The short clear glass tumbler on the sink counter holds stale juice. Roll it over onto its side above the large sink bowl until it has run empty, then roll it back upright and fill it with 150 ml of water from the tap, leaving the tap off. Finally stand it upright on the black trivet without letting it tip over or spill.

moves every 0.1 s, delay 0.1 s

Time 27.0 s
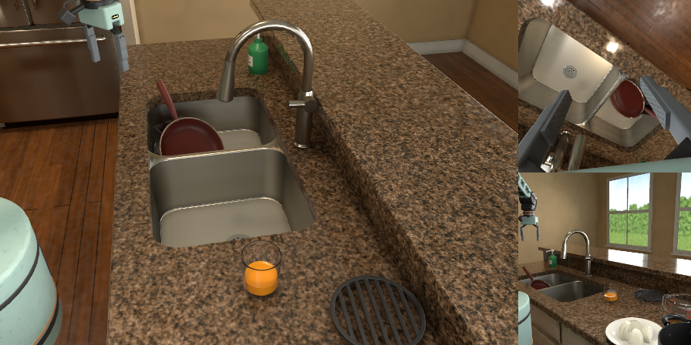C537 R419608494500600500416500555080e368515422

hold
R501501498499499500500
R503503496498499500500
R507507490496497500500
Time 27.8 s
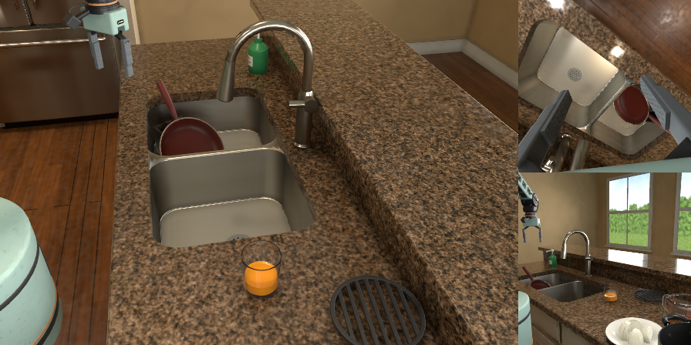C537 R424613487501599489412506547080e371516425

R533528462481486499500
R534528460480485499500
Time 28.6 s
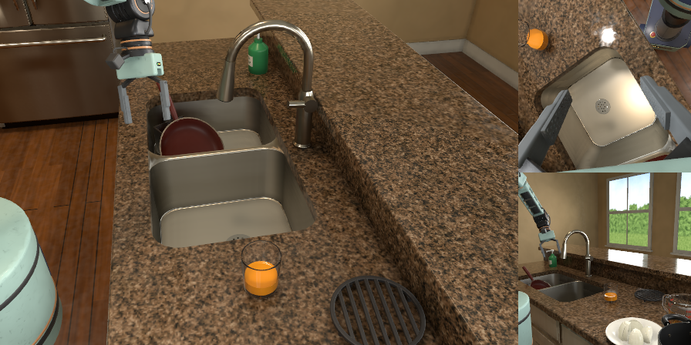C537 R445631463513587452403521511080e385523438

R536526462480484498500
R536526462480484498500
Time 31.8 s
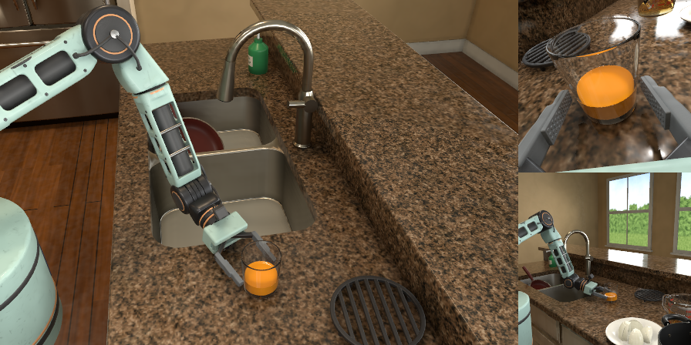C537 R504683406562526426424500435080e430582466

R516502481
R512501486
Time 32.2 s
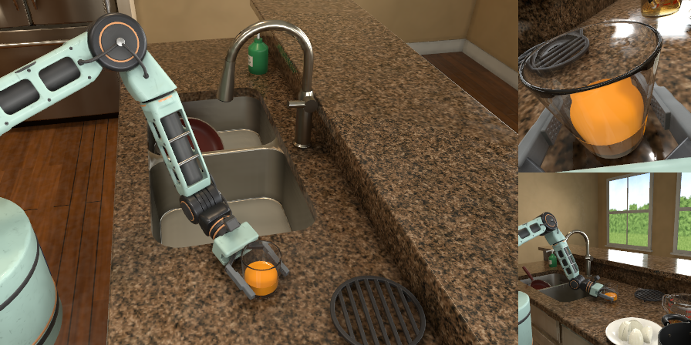C537 R509684400562526426424500435080e433584463

hold
hold
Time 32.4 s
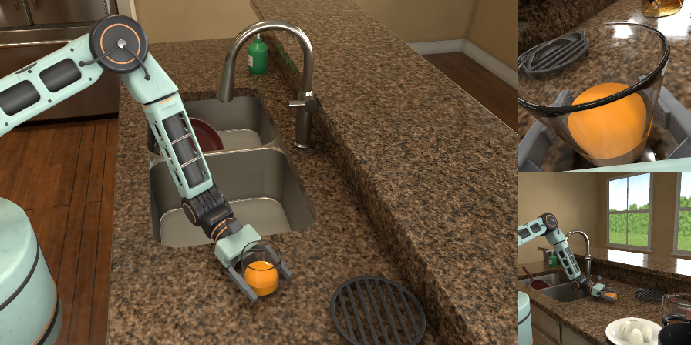C537 R510684399562526426424500435080e433584463

hold
R500500500500500500476
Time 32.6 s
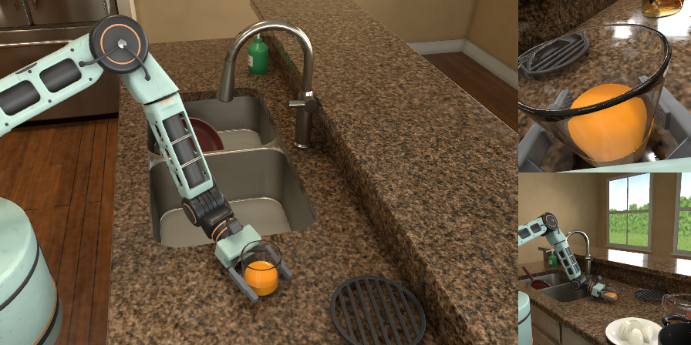C537 R510684399562526426424500435080e433584463

hold
hold
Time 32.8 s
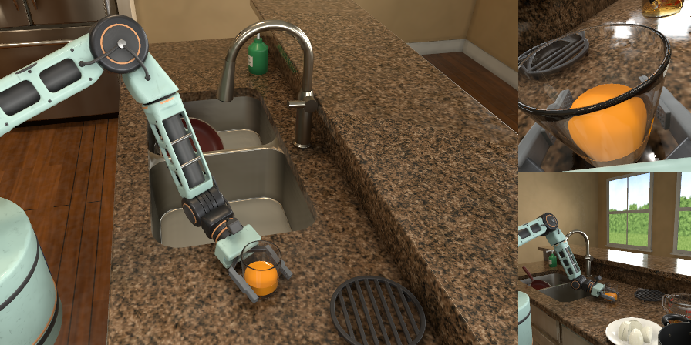C537 R510684399563526426424500435080e433584463

hold
hold
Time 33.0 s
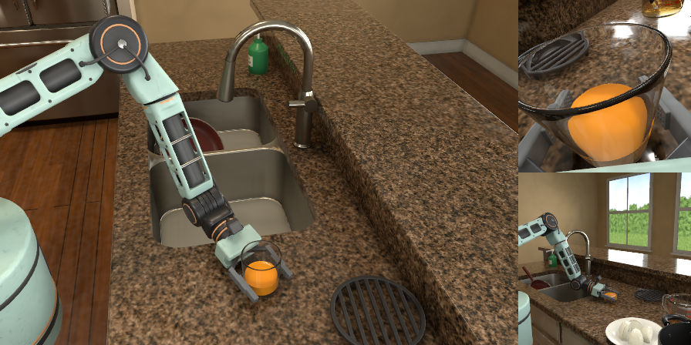C537 R510684399562526426424500435077e433584463

hold
hold
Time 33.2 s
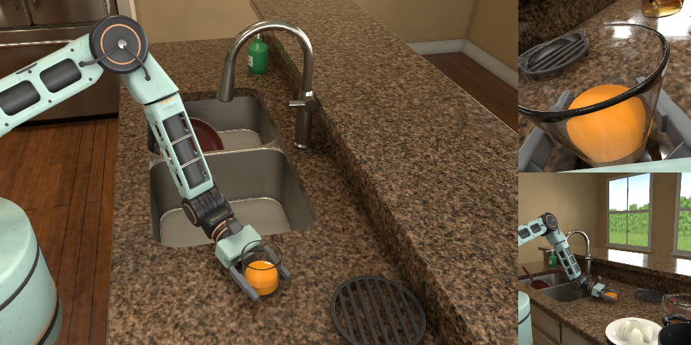C537 R510684399562526426424500435074e433584463

hold
hold
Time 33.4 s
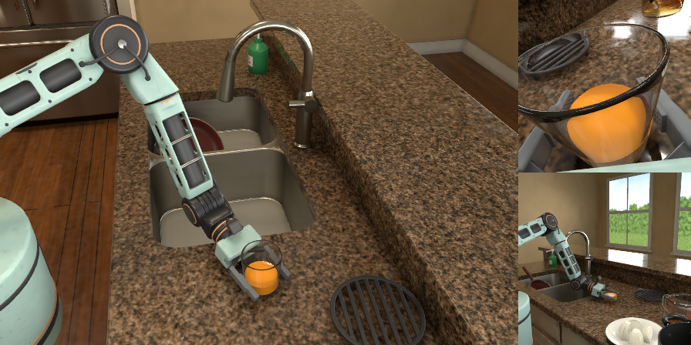C537 R510684399562526426424500435074e433584463

hold
R500496500
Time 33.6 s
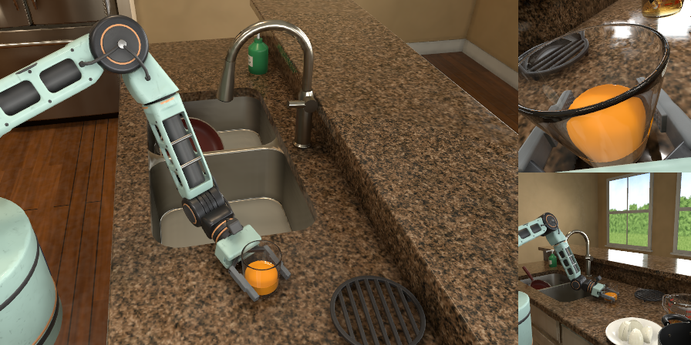C537 R510684399562526426424500435074e433584463

R499493501
R498488504500499500500
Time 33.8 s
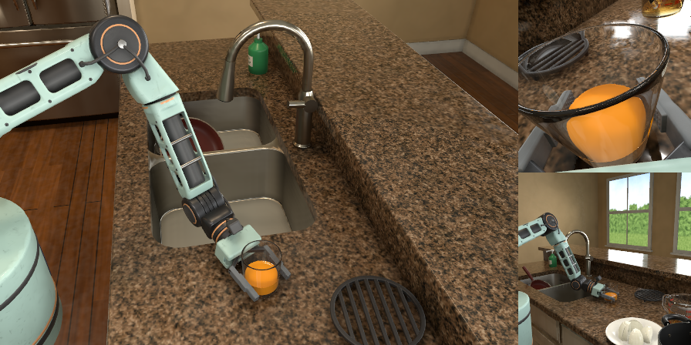C537 R510684400562526426424500435074e433584463

R496483509500498500500
R493480519500495500500e487479505
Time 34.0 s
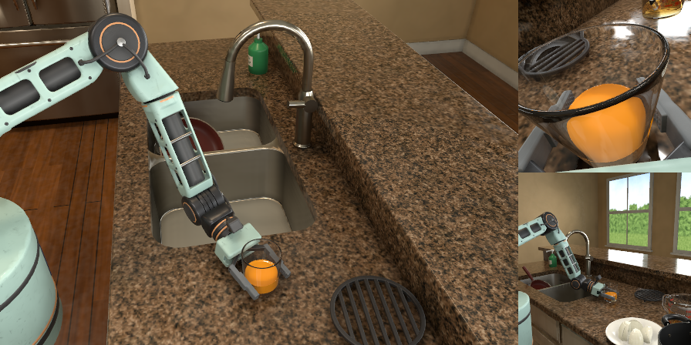C537 R510682400563526427424500435074e432582463

R488479530500492500500e481477509
R483482543500489500500e476478515
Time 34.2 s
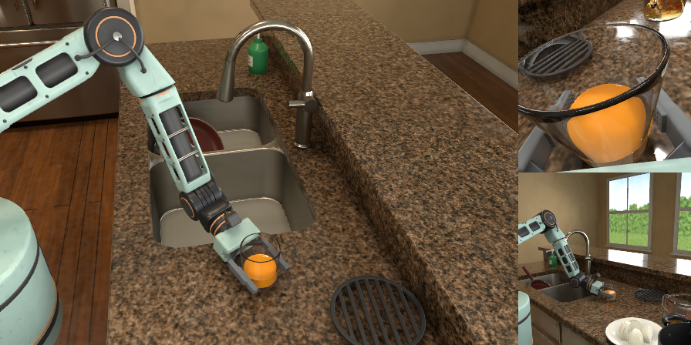C537 R508678404566526429427500432074e430578464

R479486554500486500500
R476490561499485500500
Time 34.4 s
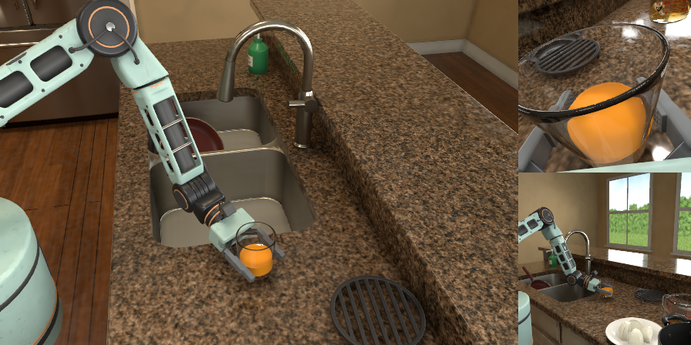C537 R506676410569526433430500428074e425574467

R475492565500484500500
R474493566500483499500
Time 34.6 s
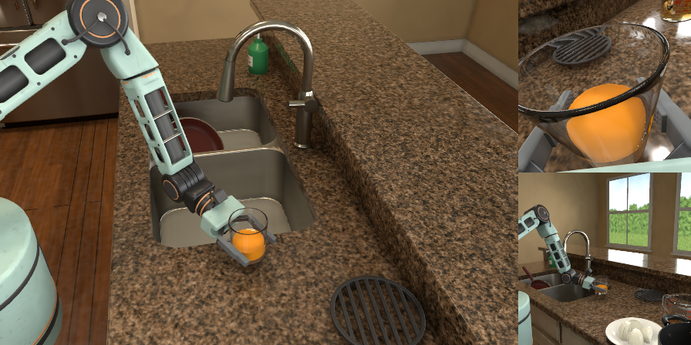C537 R501675423576526441439500421074e420572472

R474493568500483499500
R473494567500483500500
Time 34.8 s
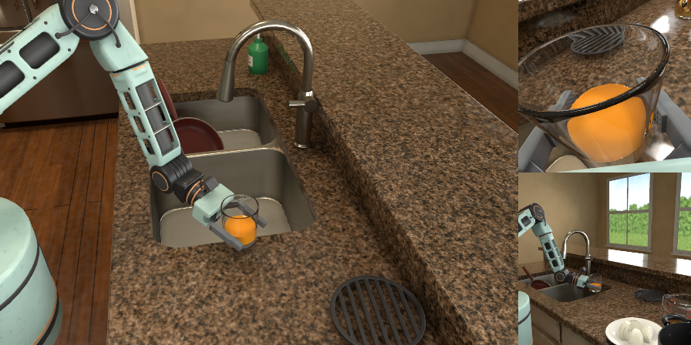C537 R498674431580526446445500417074e414570475

R473493568500483500500
R473494567500483500500
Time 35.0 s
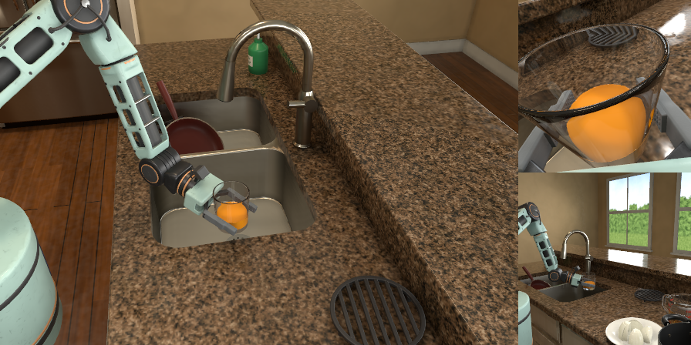C537 R494673442585526454453500412074e409568478

R474494564500484500500
R477494557500486500500
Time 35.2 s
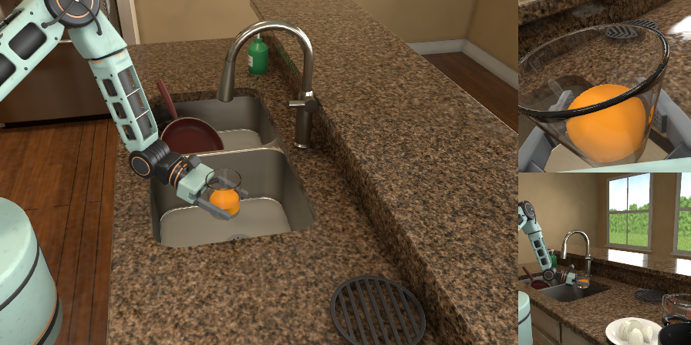C537 R489672453589526463461500408074e403567481

R480495548500488500500
R486496535500491500500
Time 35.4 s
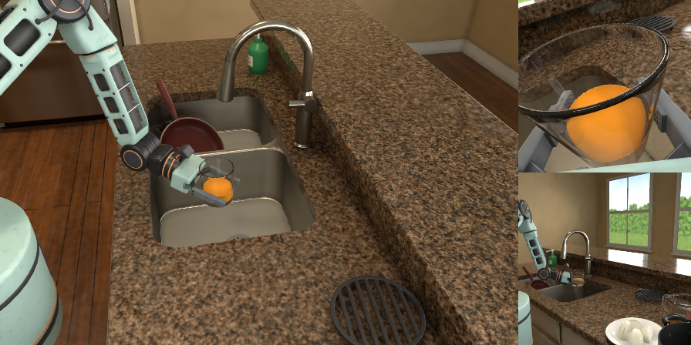C537 R485671464592526471470500405074e399566483

R490497523500494500500
R495498512500496500500
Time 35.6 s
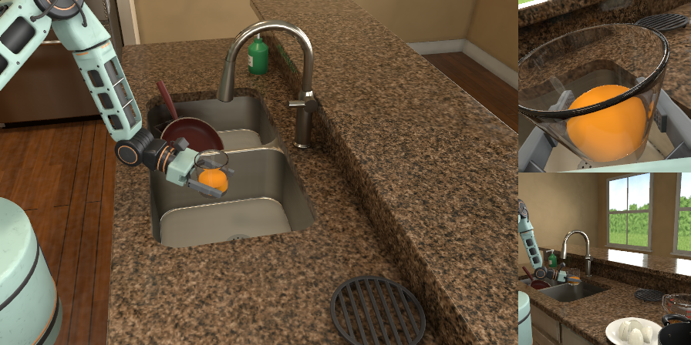C537 R483671468593526475474500404074e397565484

hold
hold
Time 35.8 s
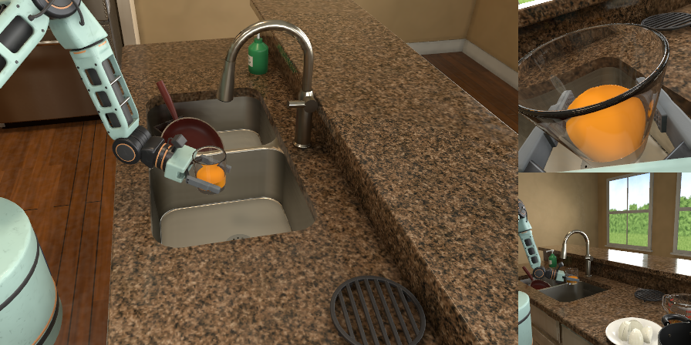C537 R482671470594526476476500403074e397565484

hold
R500499500494499501500
